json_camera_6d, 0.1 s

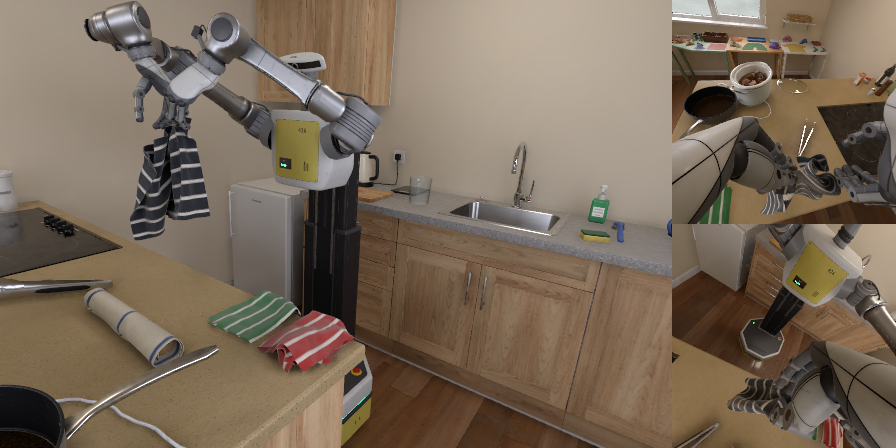R -487 -270 1039, -27 96 -3, 68 21 70, 27, tips 15 29 134, 25 72 136, 6 72 135, -11 77 134. L -380 -256 969, -35 57 74, 53 -53 66, 0, tips 17 -44 136, 27 -54 136, 7 -55 136, -11 -52 132. Base. Camera 1400, 4 -96 -28
{"right": {"position": [-0.487, -0.270, 1.039], "rotation": [-0.684, -0.173, 0.709, 0.678, 0.209, 0.705], "gripper": 0.027, "thumb": [0.015, 0.029, 0.134], "index": [0.025, 0.072, 0.136], "middle": [0.006, 0.072, 0.135], "ring": [-0.011, 0.077, 0.134]}, "left": {"position": [-0.380, -0.256, 0.969], "rotation": [-0.772, -0.625, 0.118, 0.531, -0.532, 0.659], "gripper": 0.000, "thumb": [0.017, -0.044, 0.136], "index": [0.027, -0.054, 0.136], "middle": [0.007, -0.055, 0.136], "ring": [-0.011, -0.052, 0.132]}, "base": [0.000, 0.000, 0.000]}

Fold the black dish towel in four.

{"right": {"position": [-0.487, -0.270, 1.039], "rotation": [-0.684, -0.173, 0.709, 0.678, 0.208, 0.705], "gripper": 0.048, "thumb": [0.014, 0.019, 0.134], "index": [0.025, 0.083, 0.136], "middle": [0.006, 0.083, 0.135], "ring": [-0.011, 0.081, 0.132]}, "left": {"position": [-0.380, -0.256, 0.969], "rotation": [-0.772, -0.625, 0.117, 0.531, -0.533, 0.659], "gripper": 0.000, "thumb": [0.019, -0.063, 0.128], "index": [0.023, -0.044, 0.131], "middle": [0.006, -0.050, 0.134], "ring": [-0.011, -0.051, 0.132]}, "base": [0.000, 0.000, 0.000]}
